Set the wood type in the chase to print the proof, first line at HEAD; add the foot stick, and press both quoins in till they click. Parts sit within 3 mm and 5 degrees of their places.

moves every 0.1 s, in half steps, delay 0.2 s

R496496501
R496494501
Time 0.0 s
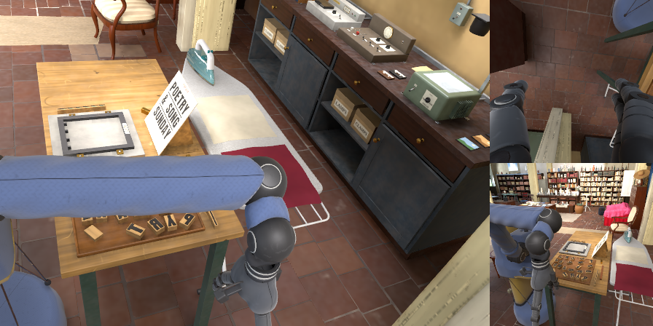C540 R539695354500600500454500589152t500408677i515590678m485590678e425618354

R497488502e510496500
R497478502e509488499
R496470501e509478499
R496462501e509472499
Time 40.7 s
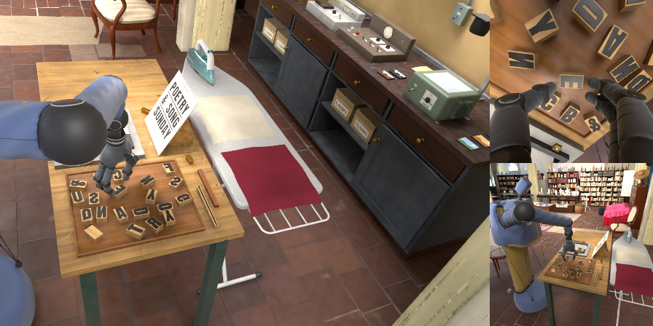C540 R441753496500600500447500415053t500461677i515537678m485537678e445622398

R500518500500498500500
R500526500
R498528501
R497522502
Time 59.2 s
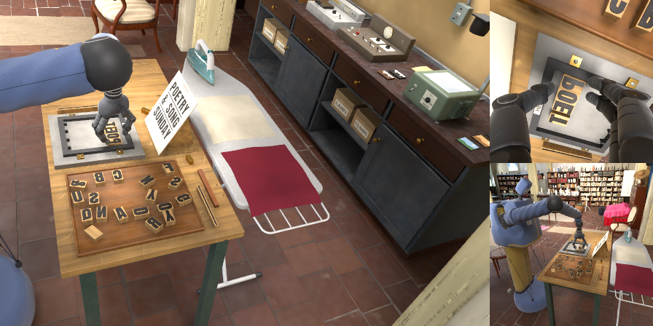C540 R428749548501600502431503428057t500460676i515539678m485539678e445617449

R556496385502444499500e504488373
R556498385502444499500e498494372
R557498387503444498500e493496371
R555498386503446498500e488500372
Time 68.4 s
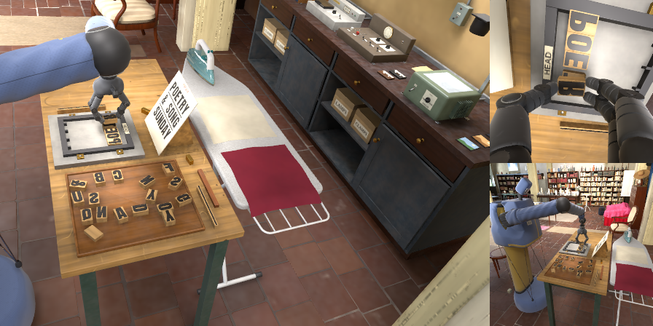C540 R411748584499600499410499456046t500465676i515534678m485533678e437626484

R488506518500508500500e488494521
hold
hold
hold
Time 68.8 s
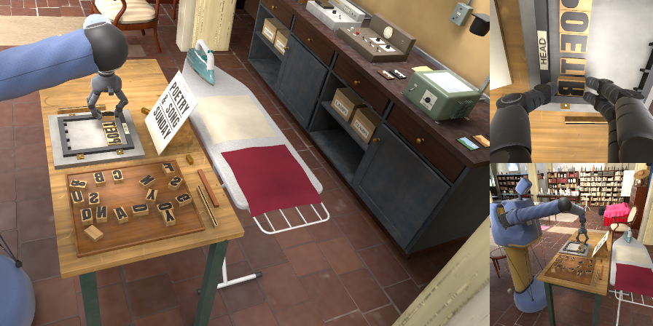C540 R410749588499600499408499461046t500465676i515534678m485533678e435626489

hold
hold
R497508500504498502500
R497518500507496503500
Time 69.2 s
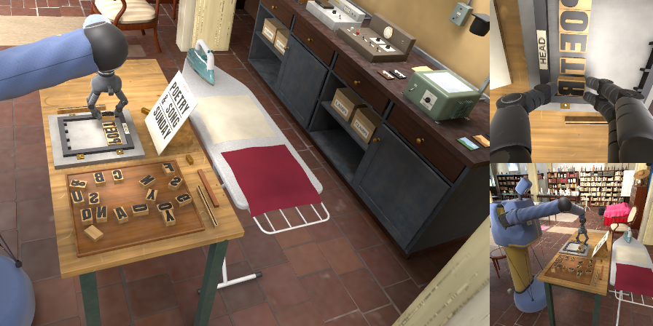C540 R410749587499600500408499461046t500465676i515534678m485533678e435626489

R499524498
R500522500
R499516498
R498508494
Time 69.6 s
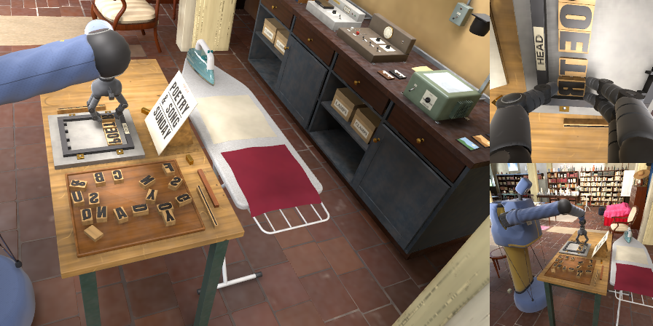C540 R410755587498600502409499459046t500465676i515534678m485534678e437630487

R502502489502500499500
R504498488
R504498488
R501498492
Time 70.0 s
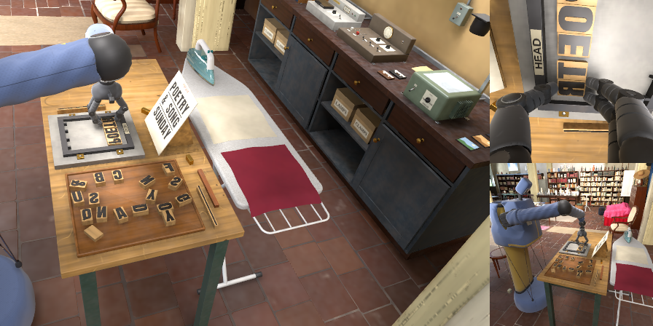C540 R411755585498600503409500459046t500465676i515534678m485534678e438631484

hold
R497500500
hold
hold
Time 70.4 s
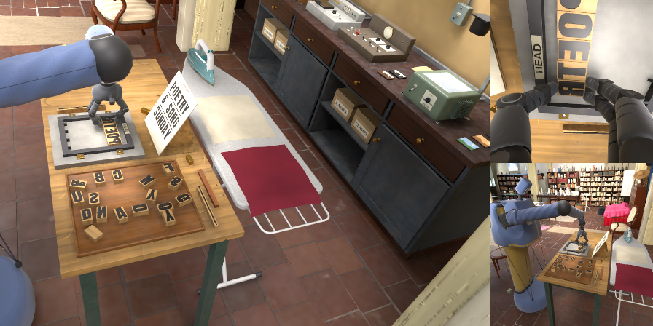C540 R411756584498600503409500459046t500465676i515534678m485533678e439631483

hold
Rt500505499i500497500m500496499
Rt500499500i500499500m500499500
Rt500498500i500501500m500502500
Rt500498500i500503500m500503500
hold
R498498501t500499500
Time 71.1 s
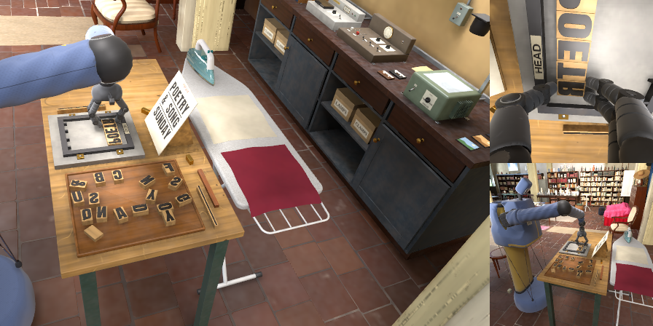C540 R411756584498600503409500459050t500463676i515535678m485535678e439631483

R498494501m500501500
R498484501
R499474498
R501466494
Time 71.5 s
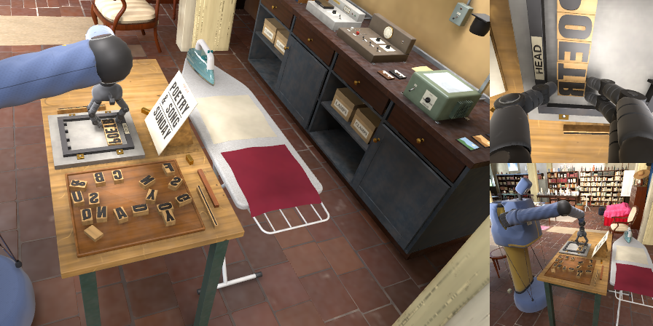C540 R411754584498600503409500459053t500462676i515537678m485537678e439630483

R509468484500502500500
R519478472500506500500e508484470
R529490455499508498500
R541496440499508498500
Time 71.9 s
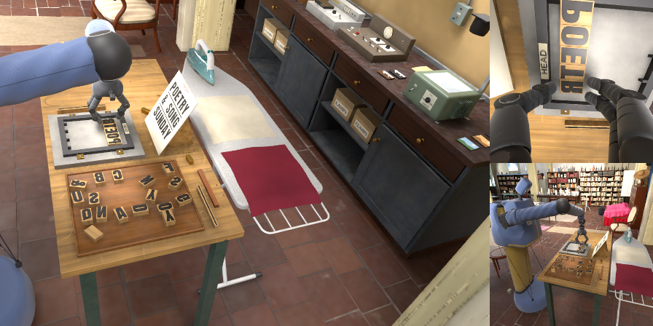C540 R414749579499600503408500462053t500462676i515537678m485537678e440626478

R553498422500512497500
R564498406500514497500
R571496396499516496500e525494397
R576498393499516496500e520492396
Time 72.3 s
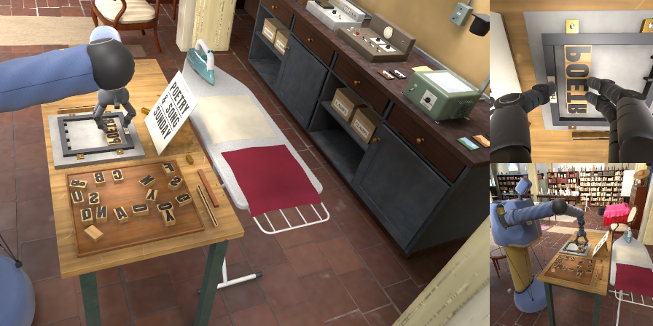C540 R425749564501600504405502469053t500462676i515537678m485537678e445625461

R576498393498516497500e518496393
R578498389498518497500e514502388
R577498387498518494500e508502389
R576498388498516494500e503502393
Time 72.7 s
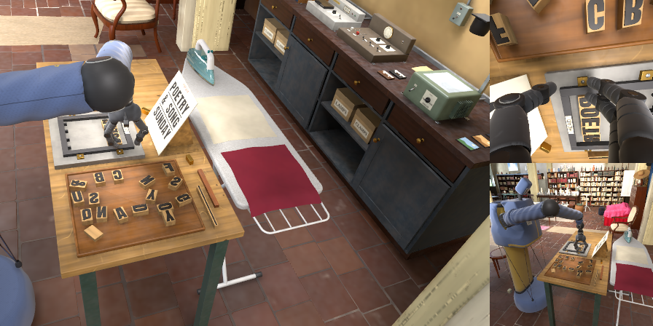C540 R444749537504600503402505483053t500462676i515537678m485537678e449624436

R577496390497516495500e499502398
R576496393498518497500e496506400
R570496402498516497500e493506410
R563498409497514495500e492506423
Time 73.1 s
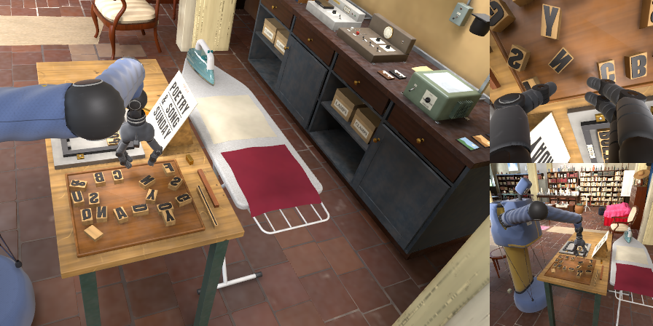C540 R459749515507600502400507494053t500462676i515537678m485537678e448624413

R552500427497512495500e494508439
R540506442498510497500e495512455
R527510459499506498500e496512466
R518510473499504498500
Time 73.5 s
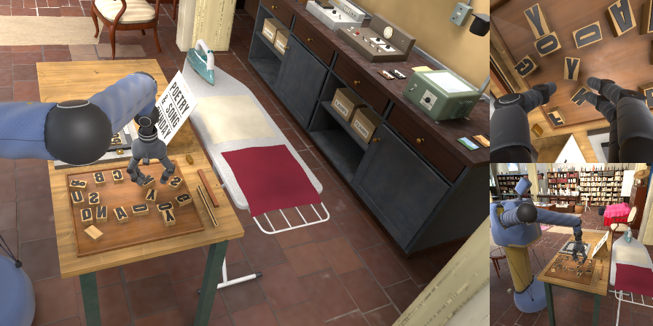C540 R471750498509600500400509503053t500462676i515537678m485537678e446625399

R510506486
hold
hold
R496498501
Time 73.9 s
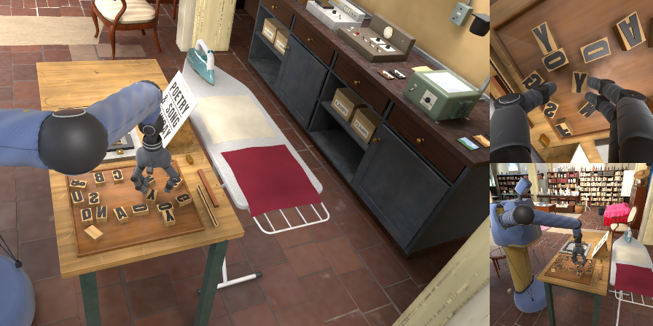C540 R474751494509600499401509504053t500462676i515537678m485537678e446626396

hold
R498504501t500498500i500502500m500502500
R500514503
R500522503500502500500
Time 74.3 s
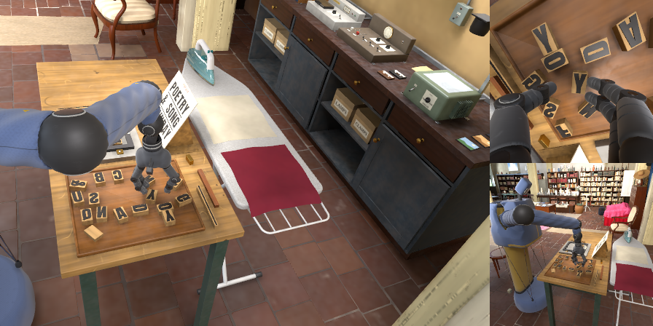C540 R474752494510600499401510504053t500461676i515537678m485537678e446626396

R498522501
R496514501
hold
R498498501
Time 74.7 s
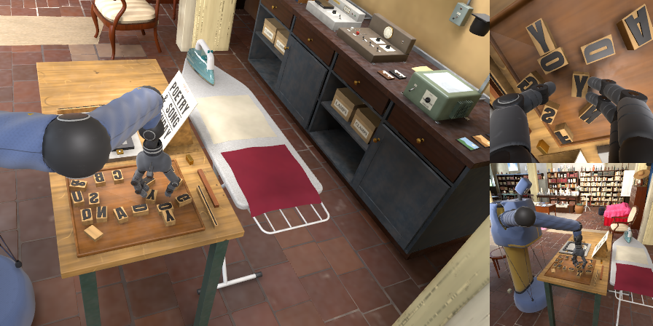C540 R474757494509600499401509505056t500460676i515539678m485539678e447629397

R503496500
R506498501
R508498501
R508498501
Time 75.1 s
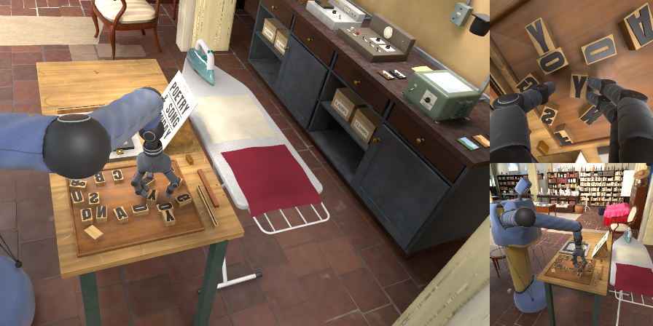C540 R475757494509600499401509505056t500460676i515539678m485539678e447630397

R508496501
R506496501
hold
R497494500
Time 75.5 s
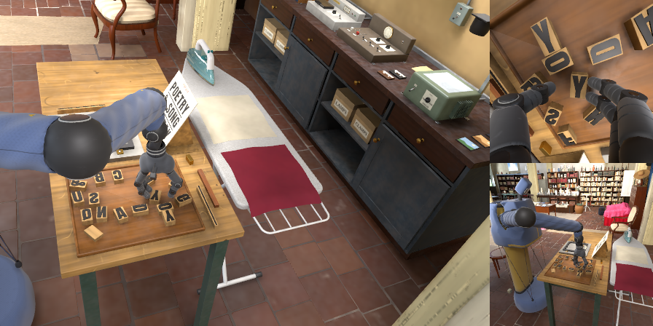C540 R477757494509600499401509505056t500460676i515539678m485539678e447630397

R494488499
R493482500500502500500
R494480502500508500500
R495482503500526500500
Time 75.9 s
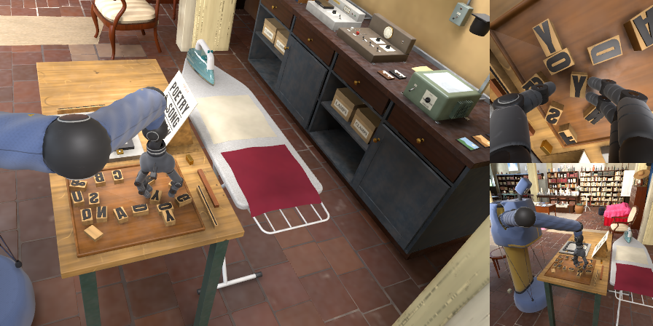C540 R476755494509600499401509506056t500460676i515539678m485539678e447629396

R494484502500550503500e502500510
R494488502501570504500e504506509
R492492503502588506500e506518505
R491498501505596507500e506526498
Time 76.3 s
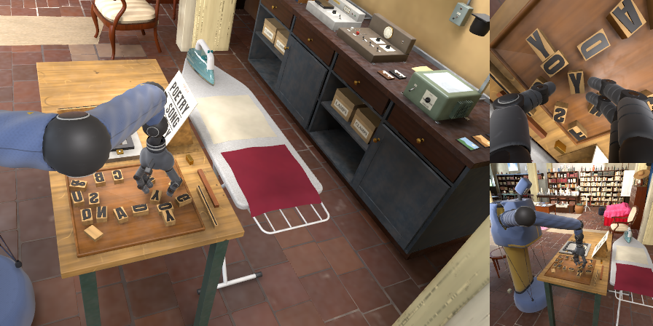C540 R476752494507600497408508539056t500460676i515539678m485539678e447629398

R493498500503598505500e505528494
R491496501505596504500e503520493
R490496502505594504500e498498494
R490498500507586503500e494480495
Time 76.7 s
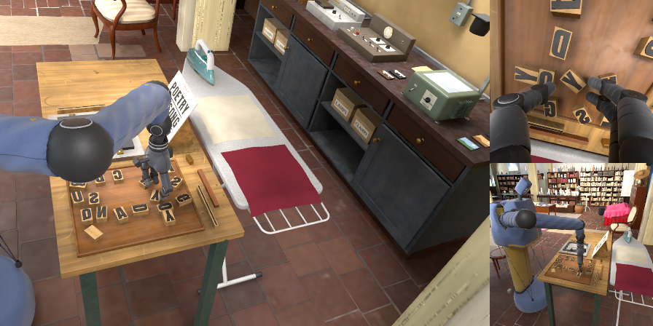C540 R474752494501600497456503590056t500460676i515539678m485539678e448633397

R491496501506562501500e493476497
R493496500503536500500e497490495
R497498500501518502500
R498498501
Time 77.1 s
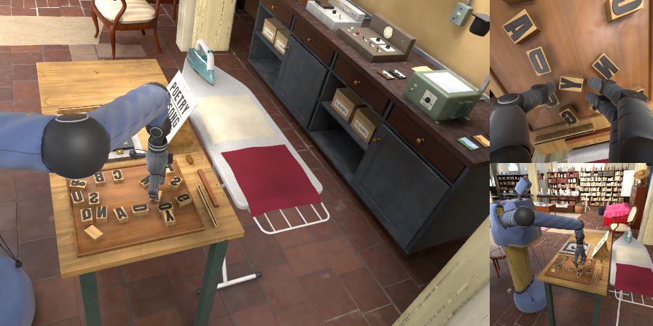C540 R473752494500600500504500600056t500460676i515539678m485539678e447628396

hold
hold
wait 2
R498496501
hold
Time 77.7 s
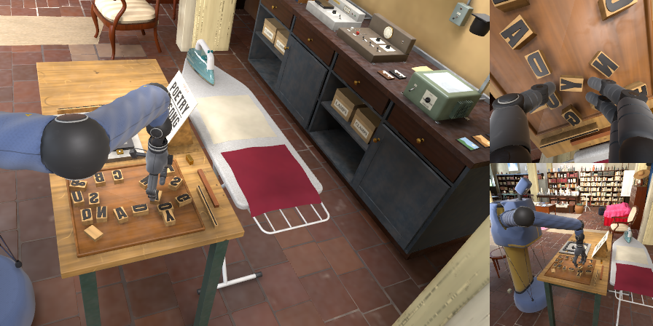C540 R473752494499600500505500600056t500460676i515539678m485539678e447629396

hold
R498496501
R503496500
R504498499
R503508500
R500518500
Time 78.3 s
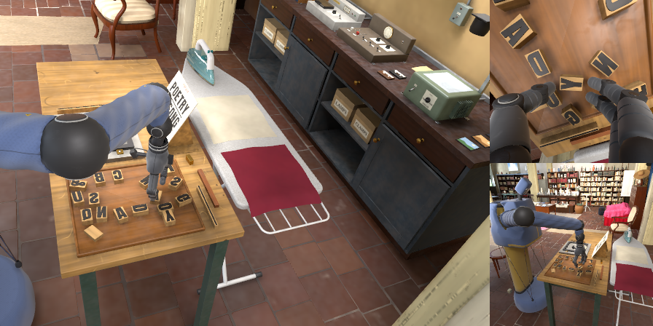C540 R474752494499600500505500600056t500460676i515539678m485539678e447629396

R498526501
R498528501
R497522502
R497514502
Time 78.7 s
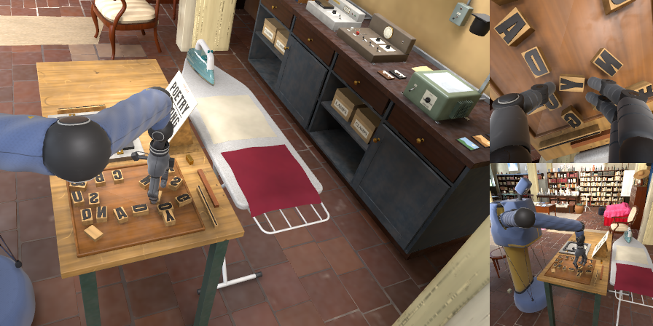C540 R474757494499600500505500600056t500460676i515539678m485539678e448632396

hold
R497500500
hold
hold
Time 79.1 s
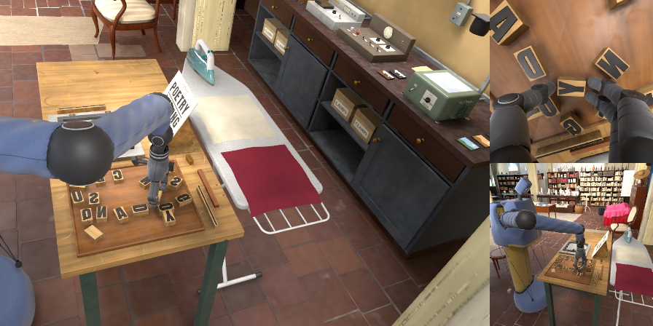C540 R474760494499600500505500600056t500460676i515539678m485539678e448633397

Rt500504500i500496500m500496500
Rt500507500i500494500m500494500
Rt500503500i500498500m500497500
Rt500506499i500495499m500495499
Rt500509498i500493499m500493499
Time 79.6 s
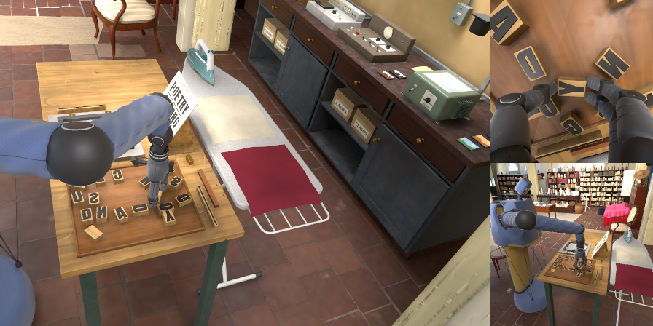C540 R474760494499600500505500600047t500465676i515534678m485534678e448633397

hold
Rt500510498i500492499m500492499
R498488501m500492498
R497476502e497488500
R495462503i500492498e494478499
R493452507499498498500
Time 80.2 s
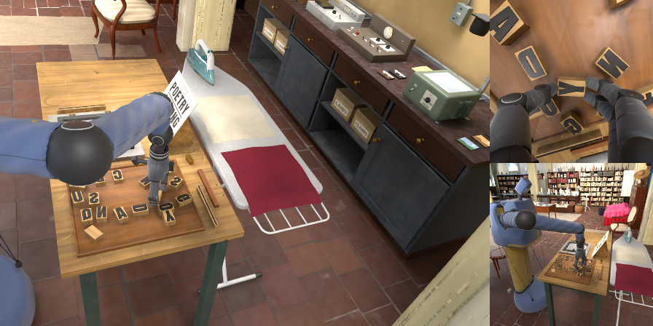C540 R474758494499600501505499600046t500465676i515534678m485534678e448632396

R485450518499490498500
R476458532500482500500
R466474548500472500500
R455488561500462500500e506486554
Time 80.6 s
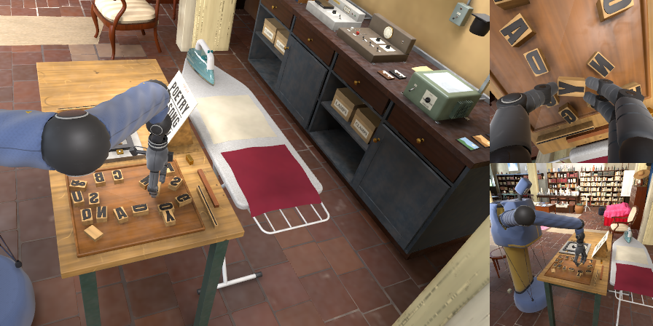C540 R472749498500600501498499600046t500465676i515534678m485534678e447626398

R443496579498454501500e508486575
R433496593500446500500e508488587
R426498603500438500500e504490597
R420496609500434500500e501488607
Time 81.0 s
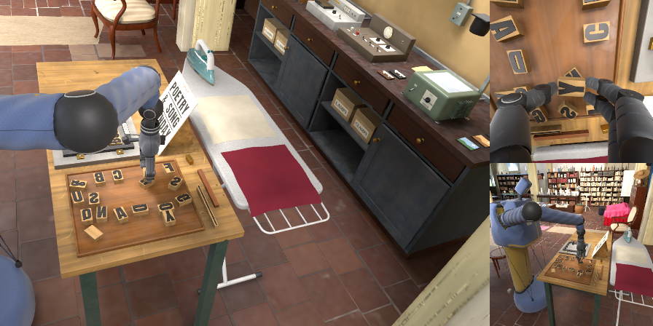C540 R459748517500600500460500592046t500465676i515534678m485534678e448623414

R417496615500432500500e496486613
R415496616501432502500e491490616
R417498612501432502500e485494615
R417498615501430502500e477488621
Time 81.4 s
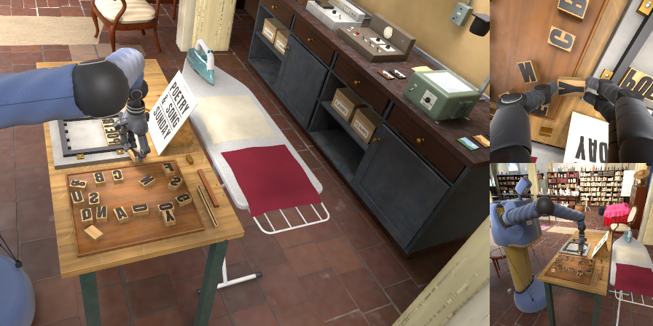C540 R442748541499600500420499561046t500465676i515534678m485534678e447619438

R419498615500432500500e471488623
R420498612502434499500e466492619
R422498611503434500500e459492616
R422498606501436502500
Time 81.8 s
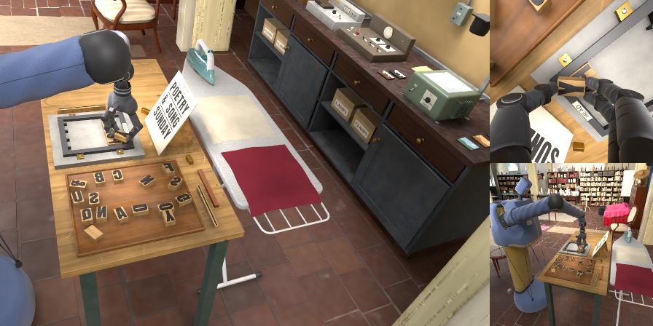C540 R425748566499600499401499513046t500465676i515534678m485534678e441616466

R433496593502444499500
R441498583502452499500
R453500565502462499500
R463504548500470500500e471500552
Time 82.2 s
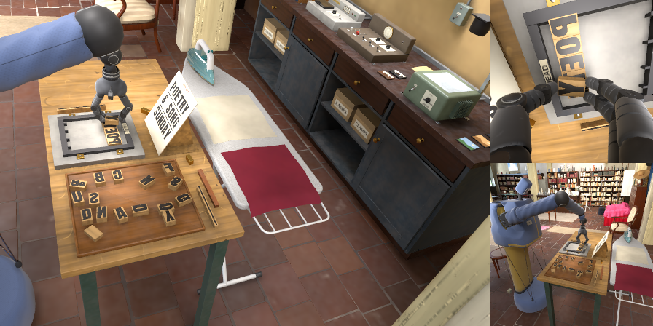C540 R413748584499600499403499477046t500465676i515534678m485534678e431614488

R474508533501480502500e479502537
R485508520503488500500e490508521
R494504509
R497498502
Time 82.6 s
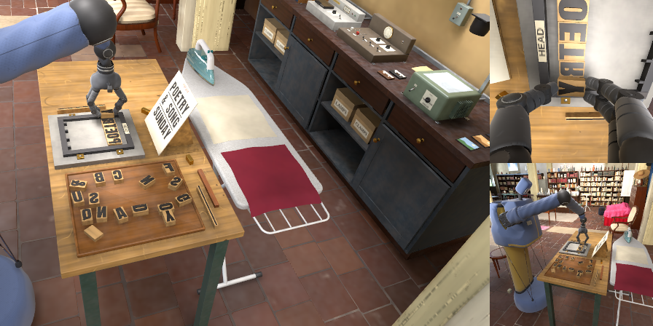C540 R408750592499600499408498461046t500465676i515534678m485534678e426614496

hold
hold
hold
hold
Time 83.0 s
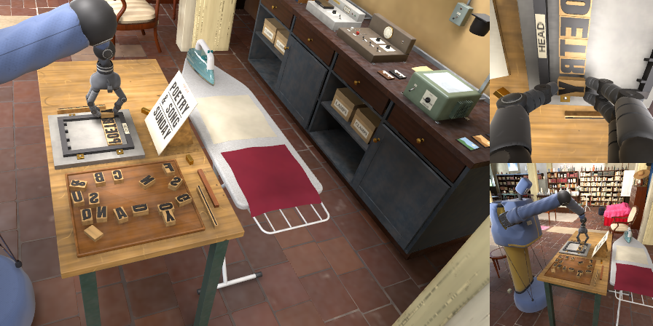C540 R407750593499600499408499461046t500465676i515534678m485534678e426614496

R499500498
hold
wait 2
R497502502497500500500
R497506502
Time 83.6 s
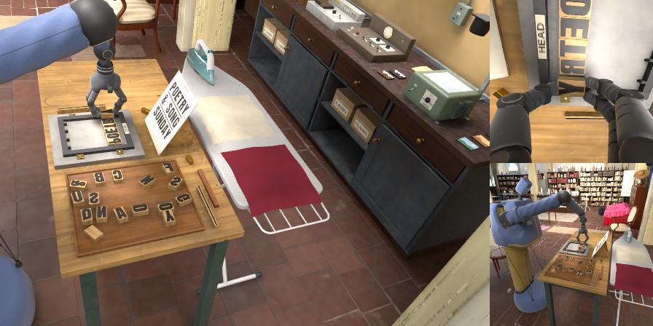C540 R408750592499600499408499461046t500465676i515534678m485534678e427614496

R497508502
R497506500499500498500
R499502498
R499500496
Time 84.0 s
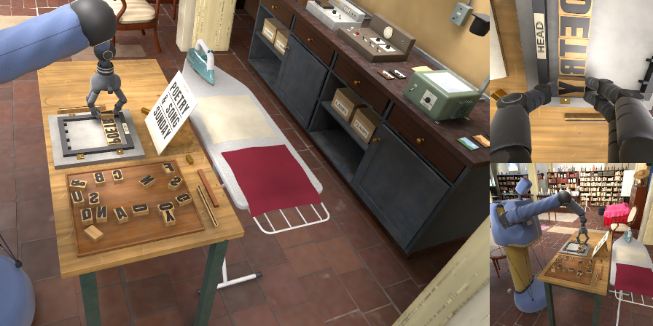C540 R408752592499600498408498461046t500465676i515534678m485534678e426615498

R501498494
R499498496
R499502498
R497508500
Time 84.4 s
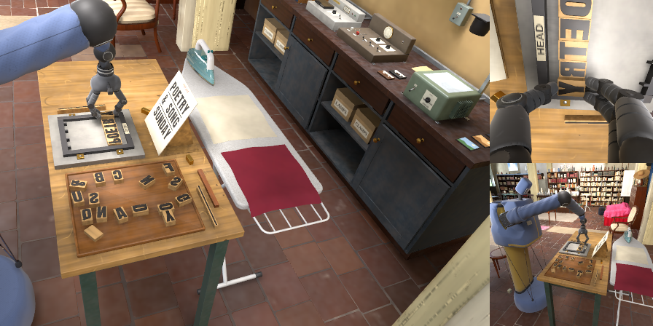C540 R408752592499600498408499461046t500465676i515534678m485534678e426615497

R497510500
R497508502
R497504502
hold
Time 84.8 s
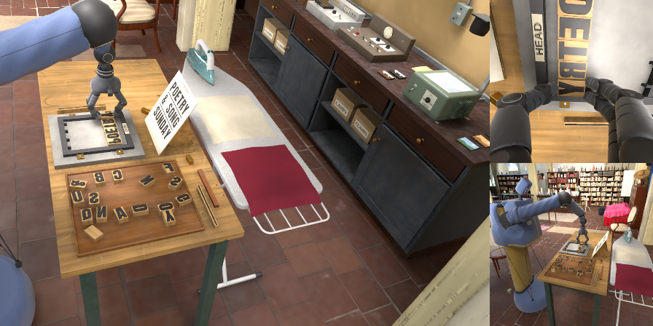C540 R408754592499600498408499461046t500465676i515534678m485534678e427617498

hold
Rt500505499i500496500m500496500
Rt500501500i500500501m500500501
Rt500499500i500502500m500502500
Rt500497500i500503500m500503500
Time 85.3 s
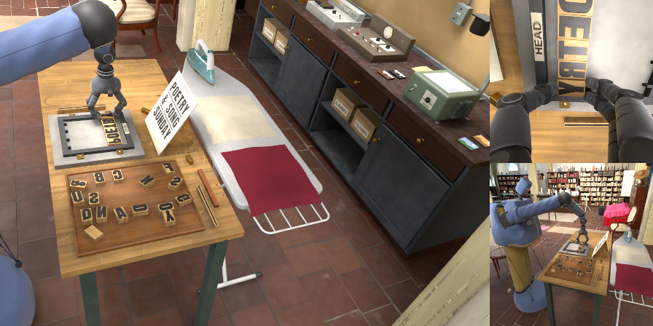C540 R408754592499600498408498461047t500465677i515534678m485534678e427617498

hold
hold
Rm500503501
Rm500504501
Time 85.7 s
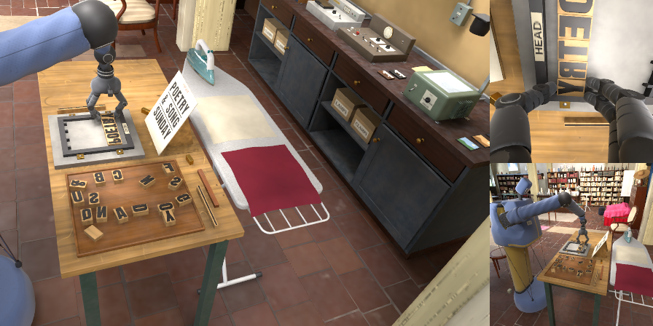C540 R408754592499600498408498461051t500461677i515537678m485534677e427617498

R497496500
R497490500m500505501
R495480503500506500500m500503500
R487470506500514500500m500500499
R473470514500532500500m500499500
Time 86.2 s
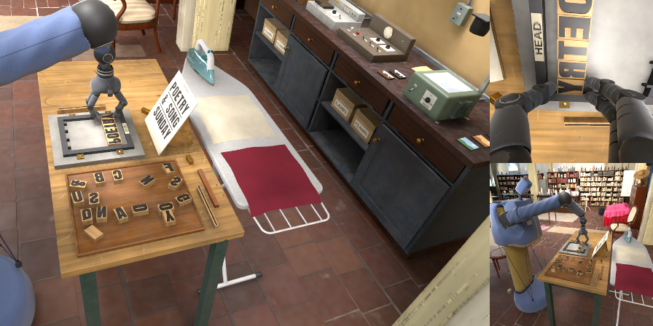C540 R408753592499600498408499461054t500461677i515537678m485538678e427616498

R457480523500556500500
R444492532500576500500e493532529
R438498536499586498500
R434500539500590497500
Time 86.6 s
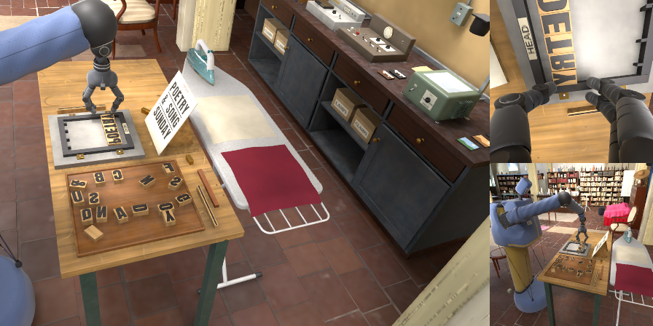C540 R401748595499600498400498492053t500461677i515537678m485538678e426619500

R433500537500590497500
R435504536500592500500e484548543
R438514534500586500500
R445522529502576499500
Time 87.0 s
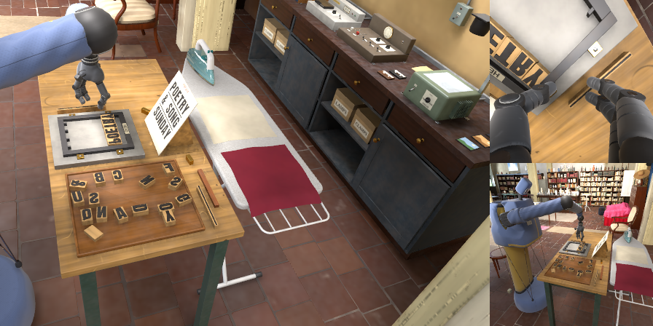C540 R388748604499600499417500556053t500461677i515537678m485538678e423628509

R459522521500556500500e480520531
R475516513500534500500e477490523
R486506505e486488512
R496500501502504499500
